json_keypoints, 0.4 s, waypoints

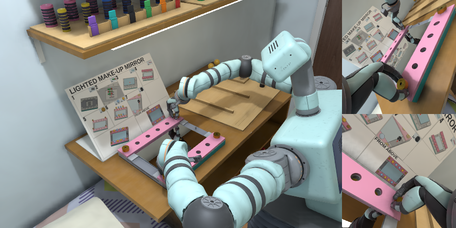R 634 -1 47, 0 0 -100, 95 -30 0, 10, tips 11 27 104, 17 41 102, 5 57 106. L 443 289 47, 0 -1 -100, -90 44 0, 27, tips 13 -21 104, 18 -60 105, 4 -61 105. Base. Camera -13 803 754, 53 -64 -56, -79 -61 -5
{"right": {"points": [634.5, -0.5, 166.9, 619.8, 3.5, 46.9, 648.7, -5.6, 46.9], "thumb": [10.9, 26.6, 103.8], "index": [16.9, 41.5, 101.8], "middle": [4.9, 57.5, 105.7]}, "left": {"points": [443.8, 290.1, 166.8, 422.3, 299.9, 46.8, 464.4, 279.0, 46.8], "thumb": [13.1, -21.2, 103.8], "index": [17.6, -60.0, 104.8], "middle": [3.7, -61.5, 105.0]}, "base": [0.0, 0.0, 0.000]}

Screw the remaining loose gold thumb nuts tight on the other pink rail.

{"right": {"points": [631.7, -9.2, 167.5, 608.7, -4.7, 47.5, 654.1, -15.3, 47.5], "thumb": [12.1, 15.9, 103.7], "index": [17.0, 58.4, 103.7], "middle": [3.7, 66.8, 104.7]}, "left": {"points": [444.6, 288.5, 166.7, 420.2, 300.8, 46.6, 469.3, 275.1, 46.8], "thumb": [13.0, -14.9, 104.5], "index": [17.7, -63.5, 105.5], "middle": [3.7, -62.5, 105.0]}, "base": [-0.1, 0.0, 0.000]}
